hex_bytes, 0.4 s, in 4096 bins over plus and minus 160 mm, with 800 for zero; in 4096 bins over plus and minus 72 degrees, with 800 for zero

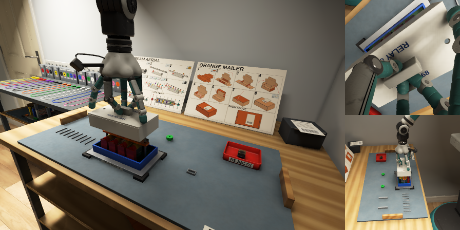R -130 170 441, 0 100 0, 45 0 90, 12, tips 0 -14 146, 89 -29 145, 8 12 145, -8 12 146, -88 -29 145. Base. Camera 338, 2 38 92, 100 -5 0

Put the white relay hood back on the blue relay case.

7FF7FD964800800800FF0800800800800800800800800800800800800800800800800800800
